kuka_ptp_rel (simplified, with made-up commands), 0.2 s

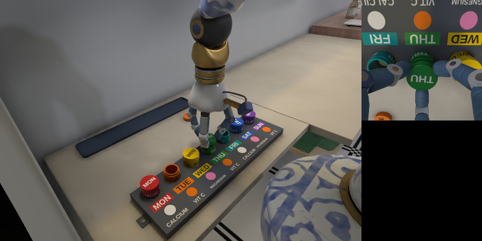R joints -13 20 -11 130 7 30 -63, 405 20 62, 1 0 -100, 51 86 0, 32, tips 0 -24 146, 21 12 146, -22 13 146. Torso joints 511. Base. Camera 132 347 395, 62 -55 -56, -69 -72 -5

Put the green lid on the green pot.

PTP_REL {A1 0.31, A2 0.66, A3 0.23, A4 0.25, A5 0.26, A6 -0.90, A7 -0.33}
GRIP(17.7)
